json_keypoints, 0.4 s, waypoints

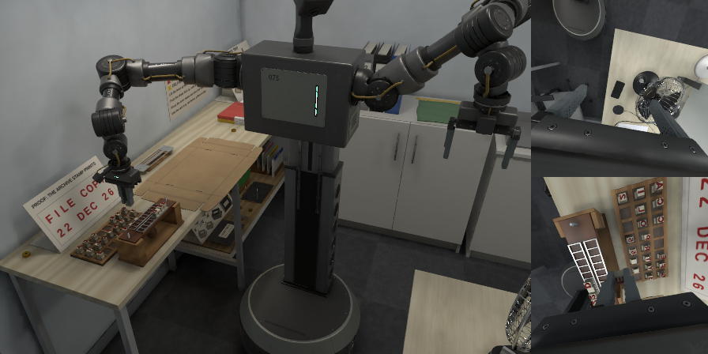R 428 -475 164, 0 -1 -100, 4 -100 1, 15. L 354 525 501, 0 0 -100, 0 100 0, 110. Base. Camera 1315 448 976, -77 -36 -52, -41 91 -2
{"right": {"points": [428.0, -474.6, 283.7, 427.6, -457.9, 163.6, 429.1, -492.8, 163.8]}, "left": {"points": [353.6, 524.5, 621.4, 353.6, 589.6, 501.4, 353.5, 459.6, 501.3]}, "base": [0.0, 0.0, 0.000]}

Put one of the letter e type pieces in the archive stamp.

{"right": {"points": [419.7, -396.8, 266.6, 418.6, -383.0, 146.6, 419.8, -410.9, 146.6]}, "left": {"points": [354.0, 524.8, 621.3, 353.9, 589.8, 501.3, 353.9, 459.8, 501.3]}, "base": [0.1, 0.0, 0.000]}
